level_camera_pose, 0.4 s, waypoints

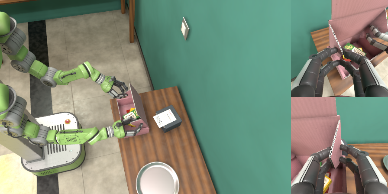R 29 1199 482, 94 11 31, 31 2 -95, 0, tips 19 -7 146, 18 7 145, -18 5 145, -18 -8 146. L -61 1183 659, 79 56 -24, -29 0 -96, 2, tips 19 7 146, 18 -11 146, -18 -5 143, -18 5 147. Base. Camera 2104, 4 88 48, 100 -5 0
R507800370594511531531502405000t500500500i500500500m500500500r500500500 L485796415579556476471500404002t500500500i500500500m500500500r500500500 B500500500

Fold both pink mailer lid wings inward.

R506802370595499530530498405001t500512494i500479490m500484492r500523487 L483799414578557475469500405000t499486492i500525488m500515492r500478488
